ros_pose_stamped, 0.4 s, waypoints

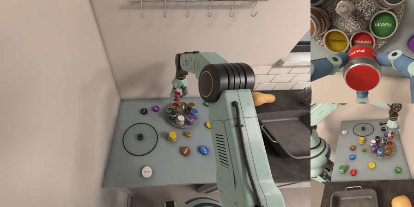R 628 39 136, 0 -1 -100, 40 92 0, 43, tips 0 -29 146, 25 15 146, -26 16 146. Base. Camera 51 207 692, 67 -2 -74, -3 -100 0
pose: {position: {x: 0.6278, y: 0.0390, z: 0.1363}, orientation: {x: 0.202, y: 0.979, z: -0.003, w: 0.003}}
gripper: {position: 0.0428}
thumb: {thumb_x: 0.0000, thumb_y: -0.0285, thumb_z: 0.1458}
index: {index_x: 0.0250, index_y: 0.0151, index_z: 0.1460}
middle: {middle_x: -0.0263, middle_y: 0.0155, middle_z: 0.1461}
base: {forward: 0.0000, left: 0.0000, turn_left: 0.000}

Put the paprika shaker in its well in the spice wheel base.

pose: {position: {x: 0.6289, y: 0.0390, z: 0.1243}, orientation: {x: 0.202, y: 0.979, z: -0.002, w: 0.007}}
gripper: {position: 0.0278}
thumb: {thumb_x: 0.0000, thumb_y: -0.0037, thumb_z: 0.1349}
index: {index_x: -0.0048, index_y: -0.0022, index_z: 0.1280}
middle: {middle_x: 0.0048, middle_y: -0.0026, middle_z: 0.1281}
